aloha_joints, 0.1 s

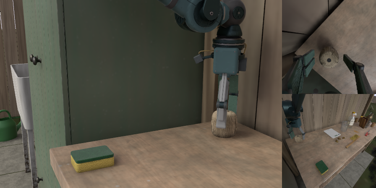R joints -39 47 122 0 90 39, 801 630 939, 0 0 -100, 0 -100 0, 113. Torso joints 179. Camera 910 -374 1256, -34 91 -24, 94 35 -1
[-0.686, 0.817, 2.129, -0.003, 1.574, 0.688, 0.69, 0.179]

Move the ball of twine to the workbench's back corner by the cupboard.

[-0.686, 0.777, 2.077, -0.003, 1.573, 0.689, 0.69, 0.179]
